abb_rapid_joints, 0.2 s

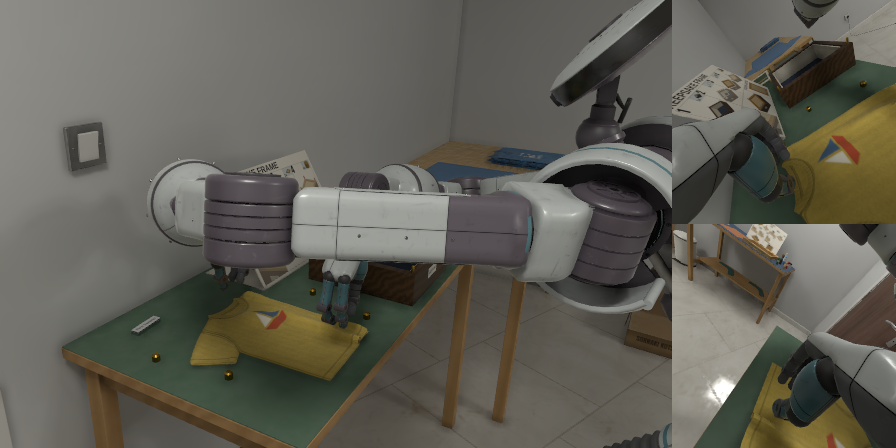R joints 100 18 -75 112 80 -69 -11, 516 215 89, -1 -1 -100, -17 98 0, 27, tips 21 34 153, 30 81 155, 5 81 154. L joints -51 129 70 82 131 -56 -65, 805 259 89, 1 -1 -100, -17 99 -1, 26, tips 22 -35 153, 30 -81 155, 6 -82 155. Torso joints 370. Base. Camera -72 1013 637, 58 -74 -34, -78 -62 3
T_ROB_R: MoveAbsJ [99.6,17.6,-74.6,112.1,80.4,-69.1,-10.9], vmax, fine, tool0;
T_ROB_R: g_MoveTo 26.5;
T_ROB_R: Set_thumb [21.4,34.4,153.2];
T_ROB_R: Set_index [29.7,81.4,155.0];
T_ROB_R: Set_middle [5.3,81.2,154.3];
T_ROB_L: MoveAbsJ [-50.5,129.3,70.3,82.0,131.1,-56.0,-64.8], vmax, fine, tool0;
T_ROB_L: g_MoveTo 26.5;
T_ROB_L: Set_thumb [21.5,-34.5,153.2];
T_ROB_L: Set_index [29.5,-81.3,154.6];
T_ROB_L: Set_middle [6.1,-81.5,154.5];
Set_torso [370.3];
Set_base [0.0,0.0,0.0];

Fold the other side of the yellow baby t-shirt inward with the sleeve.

T_ROB_R: MoveAbsJ [99.7,14.9,-75.0,110.6,79.1,-68.9,-9.8], vmax, fine, tool0;
T_ROB_R: g_MoveTo 26.6;
T_ROB_R: Set_thumb [21.5,34.1,153.1];
T_ROB_R: Set_middle [5.3,81.1,154.3];
T_ROB_L: MoveAbsJ [-50.5,127.6,70.3,81.7,131.4,-57.3,-66.5], vmax, fine, tool0;
T_ROB_L: g_MoveTo 26.6;
T_ROB_L: Set_thumb [21.2,-33.8,153.4];
T_ROB_L: Set_index [29.5,-81.2,154.6];
T_ROB_L: Set_middle [6.0,-81.5,154.6];
